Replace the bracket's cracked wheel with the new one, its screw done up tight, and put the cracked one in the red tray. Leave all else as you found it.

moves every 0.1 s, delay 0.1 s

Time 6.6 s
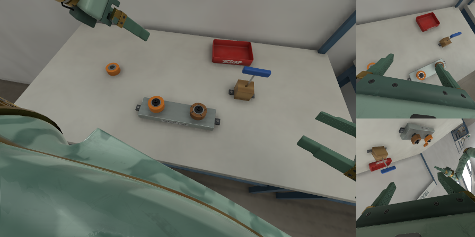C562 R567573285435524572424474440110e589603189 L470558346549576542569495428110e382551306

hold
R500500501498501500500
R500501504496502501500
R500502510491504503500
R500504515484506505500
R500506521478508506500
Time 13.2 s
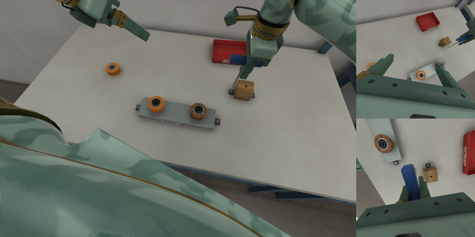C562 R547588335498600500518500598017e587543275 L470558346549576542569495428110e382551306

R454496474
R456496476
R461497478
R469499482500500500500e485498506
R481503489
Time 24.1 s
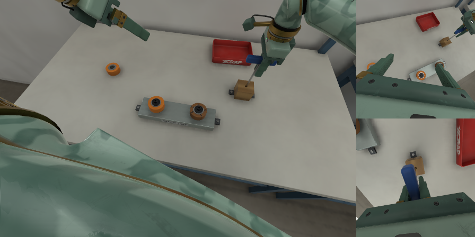C562 R566598347502600499519500598017e584539277 L470558346549576542569495428110e382551306

R500501500
R500502500
R500504500
R500506500
R500504499
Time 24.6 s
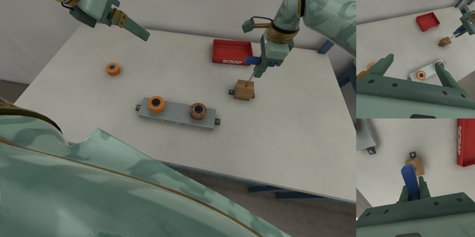C562 R566599347502600499519501598017e583540277 L470558346549576542569495428110e382551306

R500501499
hold
hold
R500503500
R500508500
R500515500
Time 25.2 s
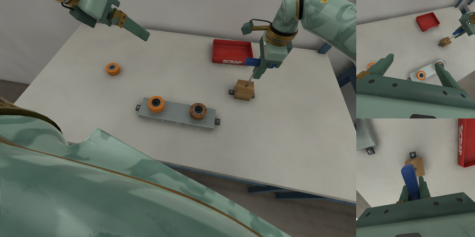C562 R566601347502600499519500598017e583541277 L470558346549576542569495428110e382551306

R500519499
R500516499
R500511499
hold
R500501500500500500522
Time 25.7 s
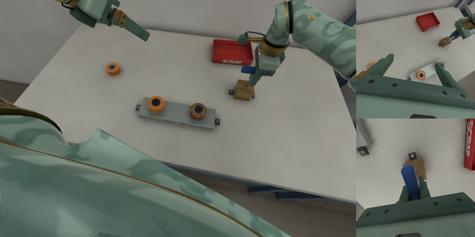C562 R566609347502600499519501598017e582546277 L470558346549576542569495428110e382551306

hold
hold
hold
R500498499
R500494499
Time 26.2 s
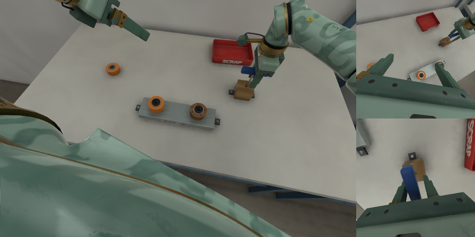C562 R566610347502600499519501598039e582546277 L470558346549576542569495428110e382551306

R500489500
R500479500
R499469500
R500459499
R497456498500501500497
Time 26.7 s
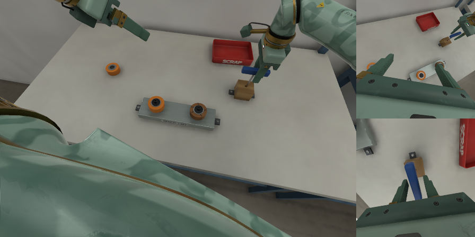C562 R566601347502600499519500598039e583540277 L470558346549576542569495428110e382551306

R485466491500504500500
R470480483500507501500e507494497
R461493478500509501500
R458501475500510500495
R457507475500510500500
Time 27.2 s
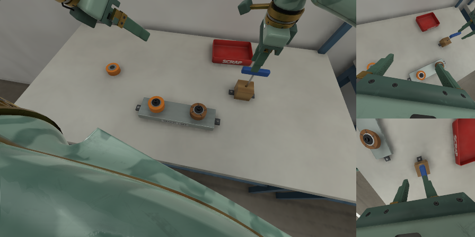C562 R554586341501600500528500596036e586533276 L471558346549576542569495428110e382551306

R456511475500510501500
R457514476499510501500
R458517476499510501500
R459520477500509501500
R462521479500508501500
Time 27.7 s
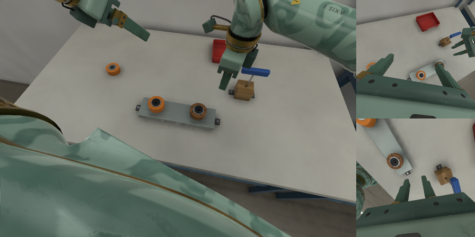C562 R531593327501600500546500589031e583540277 L471558346549576542569495428110e382551306

R468520482500507501500
R476519485500506500500
R486515491500504500500
R495511497
R499506499
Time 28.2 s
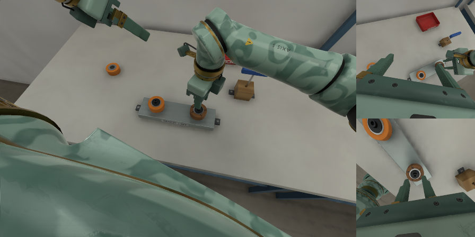C562 R516603319501600500557500582031e576549279 L471558346549576542569495428110e382551306

hold
hold
hold
R501502500500500500496
R501506499500500500494
R500510499
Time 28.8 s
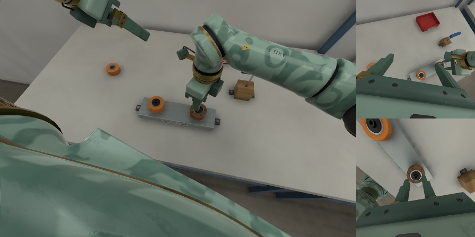C562 R516605318500600500557500582031e576551279 L471558346549576542569495428110e382551306

R500512499
R500511499
R500507500
R500503500
hold
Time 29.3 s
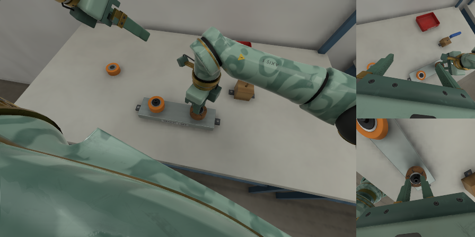C562 R516611318500600500557500582025e576554278 L471558346549576542569495428110e382551306

hold
R500499500500500500474
hold
hold
hold
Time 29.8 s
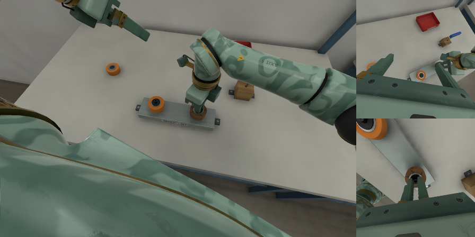C562 R516611318500600500557500582012e576554278 L470558346549576542569495428110e382551306

R500500499500496500500
R500499499500478501500
R500499499500459501500
R500499499500451500500
R499499499500449499500
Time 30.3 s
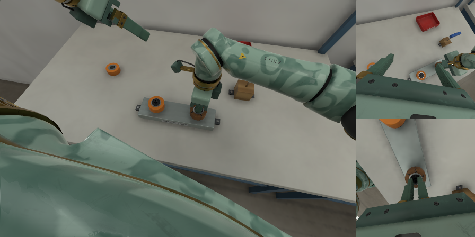C562 R516611318499600500518500598012e576552278 L470558346549576542569495428110e382551306

R499499498500449499500
R500499498500449500500
R500499498500450500500e501492501
R500499498500450500500
R500499498500449500500
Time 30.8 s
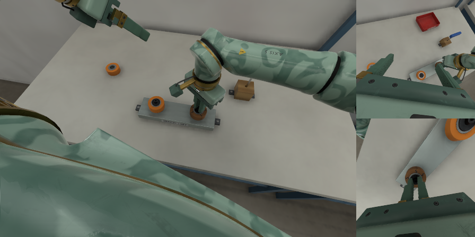C562 R516611318500600500436500577012e576545279 L471558346549576542569495428110e382551306

R500499498499449500500
R500499498499450500500
R500499498500449500500
R500499498500449500500
R500499498500449500500
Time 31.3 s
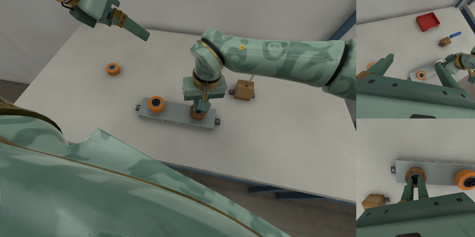C562 R516611318500600500402500480012e576539280 L470558346549576542569495428110e382551306

R500499498500449499500
R500499498500450499500
R500499498499450500500
R500499498499449500500
R500499498500449500500
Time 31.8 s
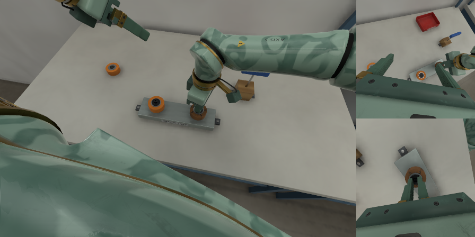C562 R516611318500600500461500408012e574534281 L470558346549576542569495428110e382551306

R500499498500450500500
R500499498500449500500
R500499498500449499500
R500499498500449499500e499498500
R500499499499450500500
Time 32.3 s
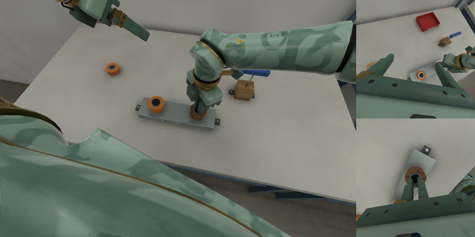C562 R516611318500600501555501416012e573530281 L470558346549576542569495428110e382551306

R500499498499450500500
R500499498500449500500
R500499498500449499500
R500499498500453499500
R500499498500471500500
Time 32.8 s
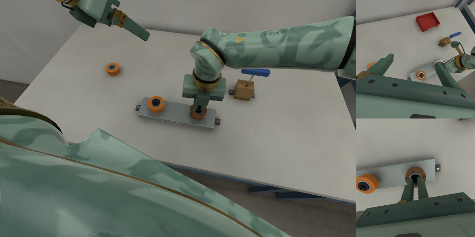C562 R516611318500600500600500497012e572528281 L470558346549576542569495428110e382551306

R500499498500490500500
hold
hold
R500499498499501500512
hold
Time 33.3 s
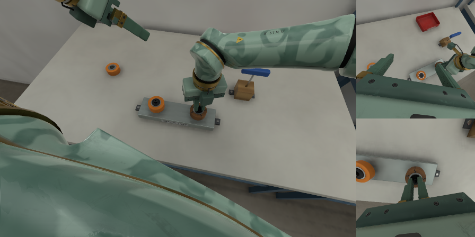C562 R516611318500600501599500514016e572527281 L470558346549576542569495428110e382551306

hold
hold
R500500500500503500500
R500500500500521500500
R500499500500541500500
R500499500500550500500
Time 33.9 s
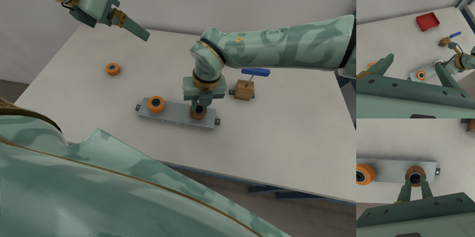C562 R516611318500600500600500500024e572528281 L470558346549576542569495428110e382551306

R500500500500551500500
R500500500500551500500
R500499499500550500500
R500499499500550500500
R500500500501551500500
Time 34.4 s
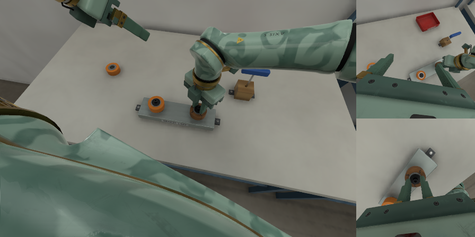C562 R516611318500600500557500418024e573530281 L470558346549576542569495428110e382551306

R500500500501551500500e503509500
R500500499500550500500
R500500499500551500500
R500499500500551500500
R500500499500551500500
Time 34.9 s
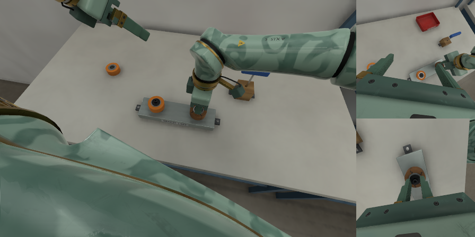C562 R516611318500600500464500407024e574534281 L470558346549576542569495428110e382551306

R500500499500550500500
R500500500500550500500
R500499500500551500500
R500499500500550500500
R500500499500550500500
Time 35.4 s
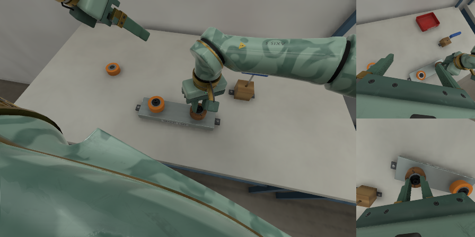C562 R516610318500600500403500477024e575538280 L470558346549576542569495428110e382551306

R500500500500551499500e501513499
R500500499500551499500
R500500500500550500500
R500500500500550500500
R500500499500551500500
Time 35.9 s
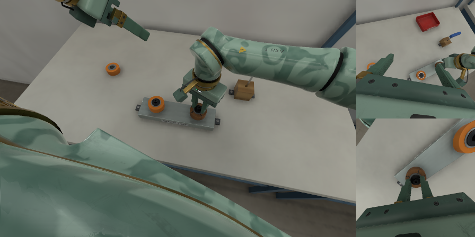C562 R516610318500600500420500560024e576544280 L470558346549576542569495428110e382551306

R500500499500551500500
R500500500500550499500
R500500500500551499500
R499499500501551500500
R500499500501547500500
